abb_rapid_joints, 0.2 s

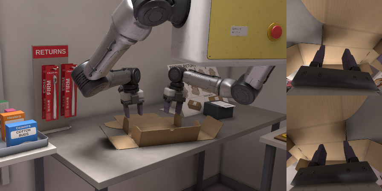R joints 33 10 -38 76 32 -94 33, 541 -90 90, 0 12 -99, 1 -99 -12, 50. L joints 44 21 -62 78 53 -82 47, 536 104 91, -1 -13 -99, 2 -99 13, 50. Torso joints 469. Base. Camera -763 542 496, 91 -34 -23, -34 -94 4
T_ROB_R: MoveAbsJ [32.7,9.7,-37.7,76.2,32.3,-94.0,33.2], vmax, fine, tool0;
T_ROB_R: g_MoveTo 50.0;
T_ROB_L: MoveAbsJ [43.8,21.4,-61.7,78.0,52.6,-82.5,47.2], vmax, fine, tool0;
T_ROB_L: g_MoveTo 50.1;
Set_torso [469.2];
Set_base [0.0,0.0,0.0];

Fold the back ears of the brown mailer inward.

T_ROB_R: MoveAbsJ [40.2,7.4,-38.3,61.8,34.8,-99.5,28.6], vmax, fine, tool0;
T_ROB_L: MoveAbsJ [48.6,17.8,-61.5,66.1,61.2,-93.8,40.9], vmax, fine, tool0;
